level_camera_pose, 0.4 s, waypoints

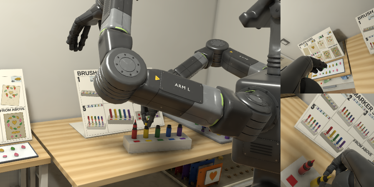R 63 436 1235, -1 100 2, -55 -2 83, 3, tips 16 34 124, 16 59 125, 7 45 63, -10 43 56, -22 41 51. L -134 126 976, 0 100 0, 81 0 -58, 96, tips 15 12 123, 21 -106 124, 4 -106 125, -13 -107 122, -28 -104 102. Base. Camera 543, 2 25 97, 100 -8 0
R516609559499600502445498583003t500500500i500500500m500500500r500500500l500500500 L467532494500600500581500442096t500500500i500500500m500500500r500500500l500500500 B500500500

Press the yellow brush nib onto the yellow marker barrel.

R516611559499600502445498583000t502517494i502484494l501499501
